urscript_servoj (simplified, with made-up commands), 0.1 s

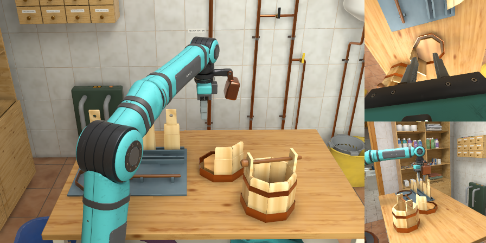R joints 20 11 76 0 93 66, 724 -244 237, -1 0 -100, 100 7 -1, 35. Camera -487 -275 829, 89 8 -46, 8 -100 -2
servoj([0.3498, 0.1951, 1.3302, -0.0080, 1.6208, 1.1486])
rq_move(175)

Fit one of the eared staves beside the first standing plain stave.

servoj([0.2514, 0.2496, 1.2436, -0.0036, 1.6456, 1.2556])
